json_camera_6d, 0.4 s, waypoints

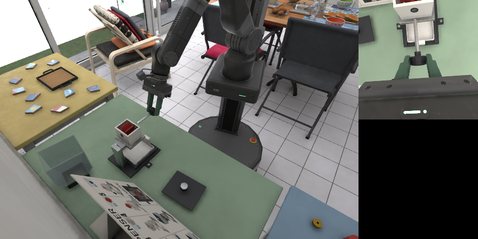R -104 -35 848, -21 90 38, -78 -39 50, 32. Camera 724, -1 -71 -70
{"arm": {"position": [-0.104, -0.035, 0.848], "rotation": [-0.596, 0.192, -0.780, -0.776, -0.388, 0.498], "gripper": 0.032}}

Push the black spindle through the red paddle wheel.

{"arm": {"position": [-0.124, -0.018, 0.832], "rotation": [-0.601, 0.185, -0.777, -0.775, -0.374, 0.510], "gripper": 0.023}}
